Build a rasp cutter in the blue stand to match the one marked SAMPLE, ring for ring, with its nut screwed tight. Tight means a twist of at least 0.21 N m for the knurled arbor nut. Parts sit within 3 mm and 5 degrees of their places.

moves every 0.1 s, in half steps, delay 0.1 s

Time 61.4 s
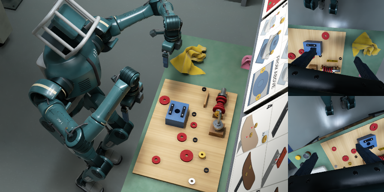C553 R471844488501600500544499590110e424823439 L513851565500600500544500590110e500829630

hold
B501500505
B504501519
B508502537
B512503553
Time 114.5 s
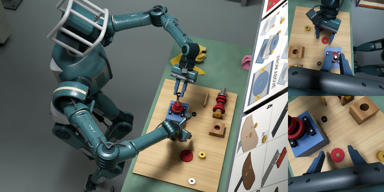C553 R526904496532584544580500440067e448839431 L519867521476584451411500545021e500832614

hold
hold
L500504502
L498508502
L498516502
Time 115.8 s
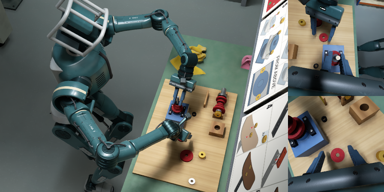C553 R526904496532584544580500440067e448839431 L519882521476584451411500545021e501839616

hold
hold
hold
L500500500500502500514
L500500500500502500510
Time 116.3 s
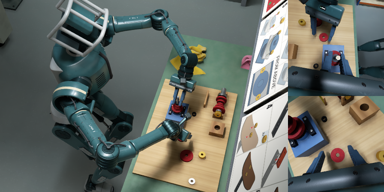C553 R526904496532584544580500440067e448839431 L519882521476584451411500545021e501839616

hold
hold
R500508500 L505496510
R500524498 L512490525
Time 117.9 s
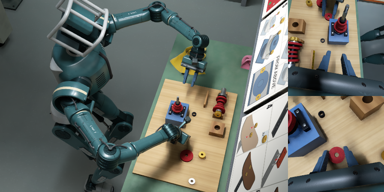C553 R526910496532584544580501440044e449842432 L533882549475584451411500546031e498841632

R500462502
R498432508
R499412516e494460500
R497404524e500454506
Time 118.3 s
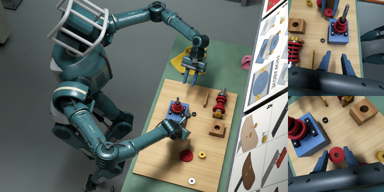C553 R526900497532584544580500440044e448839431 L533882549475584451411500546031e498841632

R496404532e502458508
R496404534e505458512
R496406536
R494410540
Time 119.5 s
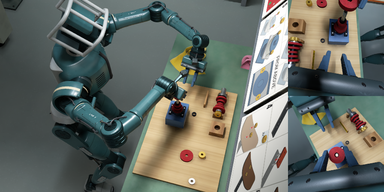C553 R521866525532584544580501440044e456818443 L533882549475584451411500546031e498841632

hold
R500504498
R498508498
R498514500
R500520500
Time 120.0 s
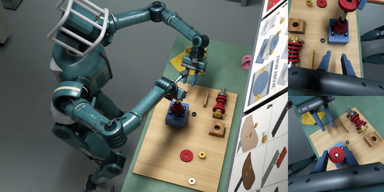C553 R521867525532584544580501440044e456819442 L533882549475584451411500546031e498841632

R500530500
R498538500
R498542500
R500540498
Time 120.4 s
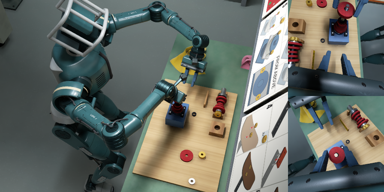C553 R521874525532584544580501440044e457822442 L533882549475584451411500546031e498841632

R500526498
R500512500
hold
hold
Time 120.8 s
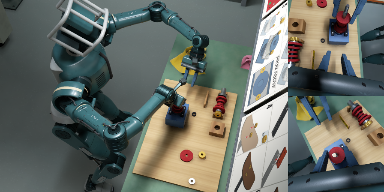C553 R521879525532584544580501440044e457824442 L533882549475584451411500546031e498841632

R500500500
hold
R500500500500500500514
R500500500500500500511
hold
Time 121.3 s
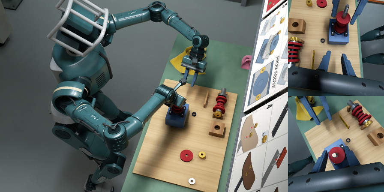C553 R521879525532584544580501440053e458824442 L533882549475584451411500546031e498841632

hold
R500498500 L500500502
R498482498498502500500 L499500518
R498460496496504502500 L496500540
R504436496492510504500 L494500570
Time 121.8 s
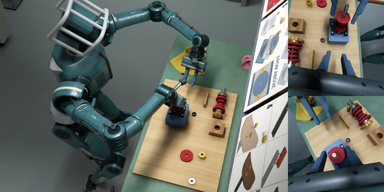C553 R521877524532584543580500440055e457822442 L533882551475584451411500546031e497841636

R514430499489518509496e508448534 L493500587
R539474512483530517500e538452566 L493500579
R563532522477538523495e568474598 L495500554
R576566525476542528500 L500502526
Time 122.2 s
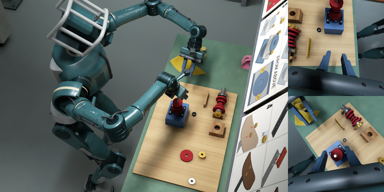C553 R525867525531589532571501430051e460814449 L531882566476584451411501545031e492842646

R573574520478544529497 L500500508
R554580505480548533500
R537588488482548535500
R519598483488538527500 L500500500
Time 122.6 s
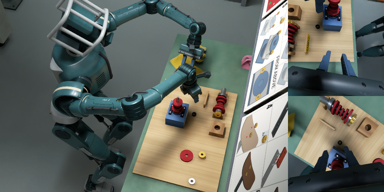C553 R540884529512599507540501409045e478821478 L531882569476584451411501546031e491842648

R505600488493526518500
R500582494495514510500
R500556498496508504500
R500528500
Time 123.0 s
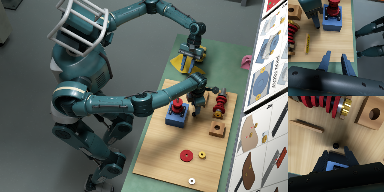C553 R541903527500600500524500403045e482832484 L531882570475584451411500546031e491842648

R500510498
hold
hold
R498516502502500500497
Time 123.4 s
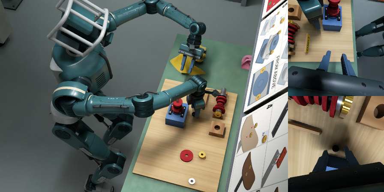C553 R541905526500600500523500403045e482832484 L531882570475584451411500546031e491842648

R496532502
R494534500
R498524500
R500512500
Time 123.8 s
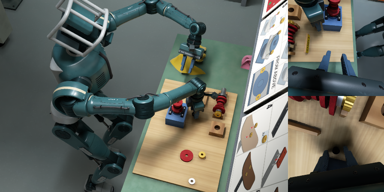C553 R541911527500600500523500403042e483835483 L531882570475584451411500546031e491842648

hold
hold
R500500500498500500469
hold
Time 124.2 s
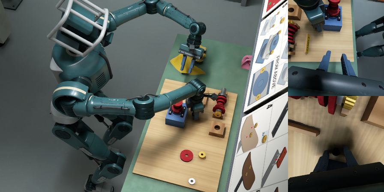C553 R541912527500600500523500403042e483836484 L531882570475584451411500546031e491842648

hold
hold
hold
hold
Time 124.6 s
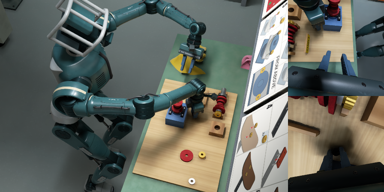C553 R541912527500600500523500403021e483836484 L531882570475584451411500546031e491842648

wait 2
R500480500
R502460500
R508432502 L500500500
R516412503
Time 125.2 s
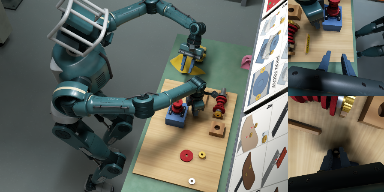C553 R541906527500600500523500403021e482833484 L531882570475584451411500546031e491842648

R524400505
R524402507
R508402504e491456521
R488404499e484446499
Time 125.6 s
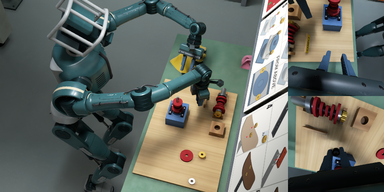C553 R545885528500600500523500403021e482826488 L531882570475584451411500546031e491842648

R459414490e474440466
R435430486e466440442
R417454483502500502500e459446426
R409476484e457456426
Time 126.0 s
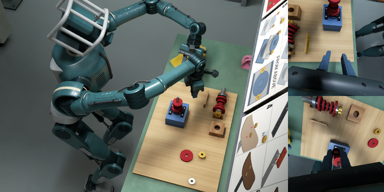C553 R535868525501600499523499403021e476814482 L531882569475584451411500546031e491842648

R425496487
R449506491
R474508496
hold
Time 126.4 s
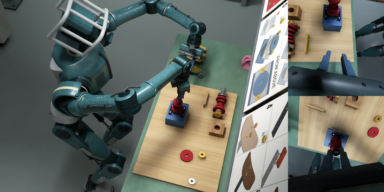C553 R521867523500600500523500403021e469807470 L531882569475584451411500546031e491842648

hold
hold
R496506502
R492510502
R494510500
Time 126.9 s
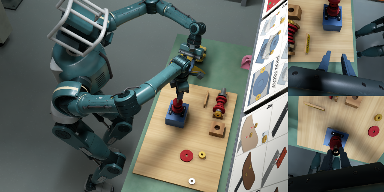C553 R521868523500600500523500403021e469807469 L531882570475584451411500546031e491842648

R498508500
R500510500
R500516500
R500526500
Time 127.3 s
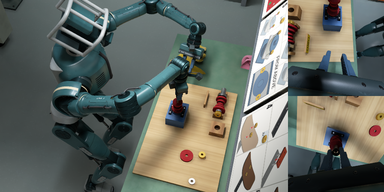C553 R520870523500600500523500403021e469808468 L531882570475584451411500546031e491842648

R500530500
R500532500
R500532500
R502524500
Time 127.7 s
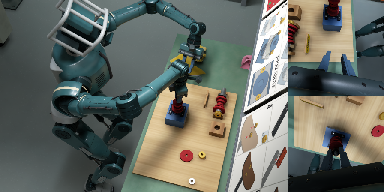C553 R520876523499600500523500403021e470810468 L531882570475584451411500546031e491842648

R502510500
R500504500
hold
hold
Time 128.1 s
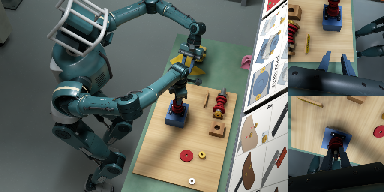C553 R520879523500600500523500403021e471812467 L531882570475584451411500546031e491842648

hold
R502500500500500500514
R502500500500500500510
R500500500
hold
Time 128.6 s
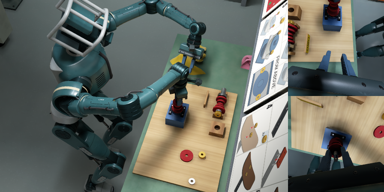C553 R520879523500600500523500403031e471812468 L531882570475584451411500546031e491842648

R490496499500500498503
R476490495502500494500
R457482485503500488509
R438478468505500482500
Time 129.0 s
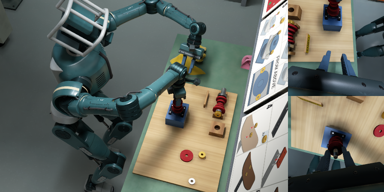C553 R517878522503600501523500403038e467809463 L531882570475584451411500546031e491842648

R449494447505500478509
R486520429507500476500e439506424
R521542419507500476507
R537550418505500478500
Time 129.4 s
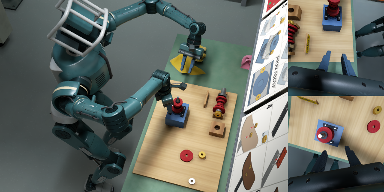C553 R509878512518598504523500403052e456808450 L531882570475584451411500546031e491842648

R543552419505500480507
R543552419505500480500
R543552419503500480507
R543552419503500480500e469558458
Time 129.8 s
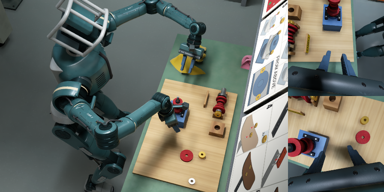C553 R518888495533594509523501403065e449817438 L531882570475584451411500546031e491842648

R543550419505500480507
R541550419505500480500
R536544432503500482503
R527534450503502486500
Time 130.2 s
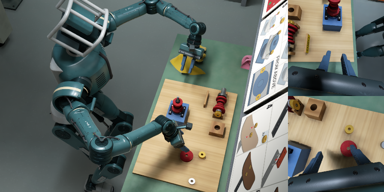C553 R528899477546588512524500403079e443829430 L531882569475584451411500546031e491842648

R518518469501502490500
R507506488
hold
hold
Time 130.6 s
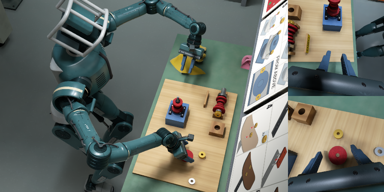C553 R532904470553584512523500403082e441833428 L531882570475584451411500546031e491842648

R500500500
R500502500
R500516500
R500530500
R500530500
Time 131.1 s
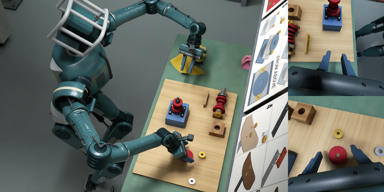C553 R532905470553584512523500403082e441833428 L531882570475584451411500546031e491842648

R500520500
R498510500
hold
R500500500
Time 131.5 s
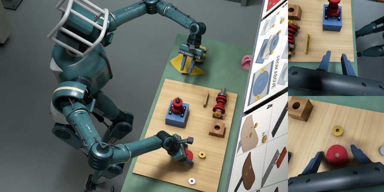C553 R532910470553584512523500403082e442835428 L531882570475584451411500546031e491842648

R500500500500500500467
hold
R500500500
hold
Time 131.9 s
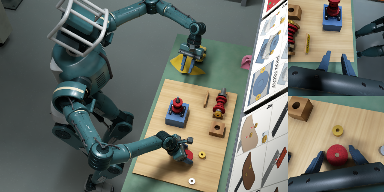C553 R532910470553584512523500403064e442835428 L531882570475584451411500546031e491842648

hold
hold
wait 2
R500480500
R500458504
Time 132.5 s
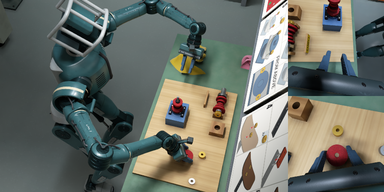C553 R532910470553584512523500403059e442835428 L531882570475584451411500546031e491842648

R499432520
R494416538
R491412557
R490422571
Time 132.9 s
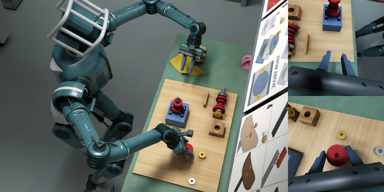C553 R531895475553584512523500403059e441829429 L531882569475584451411500546031e491842648

R491426575
R491426575e524456527
R489426575e522452529
R489426577e524452533
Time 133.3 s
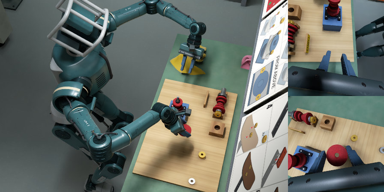C553 R529881489553584512523500403059e444823432 L531882569475584451411500546031e491842648

R489430579e526454538
R487440583e529456542
R486464591e535462550
R486488593e541470556
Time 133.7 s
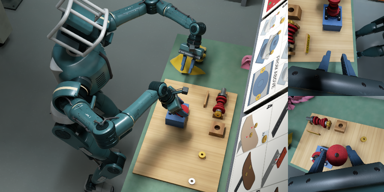C553 R525866506553584512523500403059e450813441 L531882569475584451411500546031e491842648

R489504577e537482546
R491510553e526490532
R495508524
R498502508
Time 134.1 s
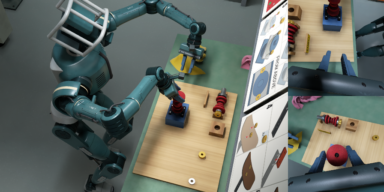C553 R523866522553584512523500403059e458808451 L531882570475584451411500546031e491842648

hold
hold
R498502498
R498506498
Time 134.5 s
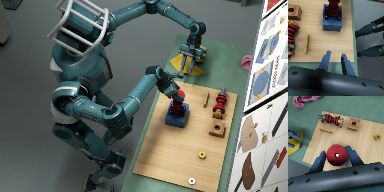C553 R522867523553584512523500403059e458808451 L531882570475584451411500546031e491842648

R498514500
R500520502
R500532500
R498540500
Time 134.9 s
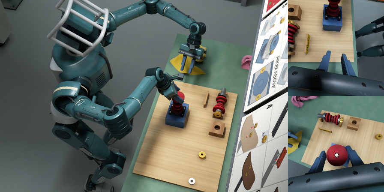C553 R522870524553584512523500403059e459809451 L531882570475584451411500546031e491842648

R498530498
R500512500
R500502500
hold
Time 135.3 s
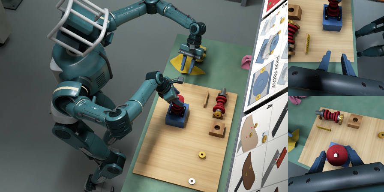C553 R522875523553584512523500403059e460812451 L531882570475584451411500546031e491842648

hold
R500500500500500500514
R500500500500500500510
hold
hold
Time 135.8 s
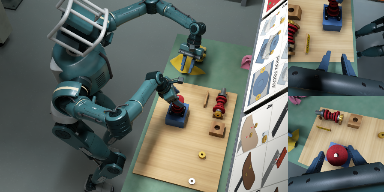C553 R522875523553584512523500403069e460812451 L531882570475584451411500546031e491842648

R490496499
R472488494
R451482479e462486470
R433480456e441490452
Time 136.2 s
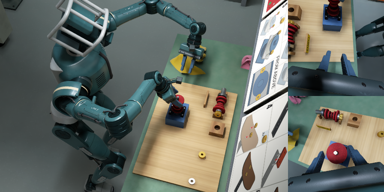C553 R518874522553584513523500403069e456810448 L531882570475584451411500546031e491842648

R448492433500500500496e434510436
R487516415e440532436
R520534405500500502495e448544443
R534540402e455548451
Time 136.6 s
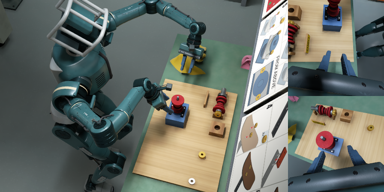C553 R511873510553584513523500403065e446813438 L531882569475584451411501546031e491842648

R534540402500500500497e460544460
R534540402
R536540404
R536540404
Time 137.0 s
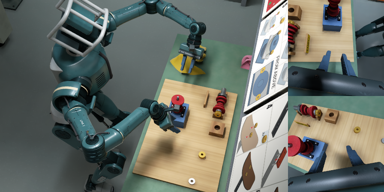C553 R518882489553584513523500403059e437823429 L531882569475584451411500546031e491842648

R536540404500500500495
R534538404
R534538404e494518494
R536538404
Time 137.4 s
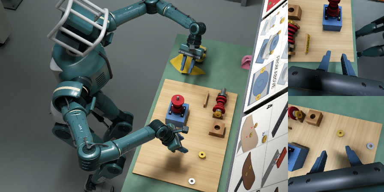C553 R526890468553584513523501403054e433830425 L531882570475584451411500546031e491842648

R534540404498500500496
R526546404
R519542415
R512534437
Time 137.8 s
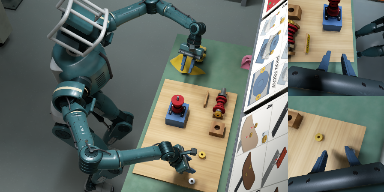C553 R534900445552584513523500403050e434836424 L531882570475584451411500546031e491842648

R508520463
R503508484
hold
hold
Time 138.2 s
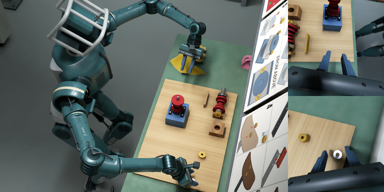C553 R536904438552584513523500403050e434838424 L531882570475584451411500546031e491842648

hold
R498516502
R498530502
R498532500
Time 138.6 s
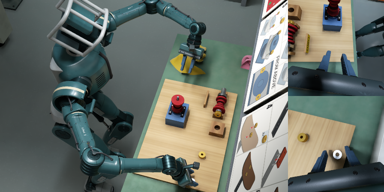C553 R535907438552584513523500403050e435838425 L531882570475584451411500546031e491842648

R500522500
R500510500
hold
hold
